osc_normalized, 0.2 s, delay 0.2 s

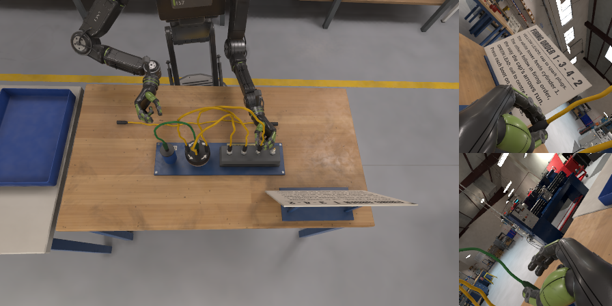R 521 -211 200, 90 43 0, 43 -90 -1, 25, tips 15 27 125, 24 67 125, 6 67 126, -10 40 66, -21 39 60. L 685 178 138, 84 -54 1, -54 -84 -1, 10, tips 17 -33 124, 25 -58 126, 10 -59 126, -10 -43 56, -22 -41 51. Base. Camera 1066 -80 1111, -35 12 -93, 19 98 6

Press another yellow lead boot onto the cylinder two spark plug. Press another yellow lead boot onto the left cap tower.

[0.000, 0.000, 0.000, 0.000, 0.000, 0.000, 0.48, 0.000, 0.000, 0.000, 0.000, 0.000, 0.000, 0.000, 0.000, 0.000, 0.000, 0.000, 0.000, 0.000, 0.000, 0.000, 0.007, 0.005, -0.006, 0.000, 0.000, 0.000, 1.00, 0.000, 0.000, 0.000, 0.000, 0.000, 0.000, 0.000, 0.000, 0.000, 0.000, 0.000, 0.000, 0.000, 0.000, 0.000, 0.000, 0.000, 0.000]
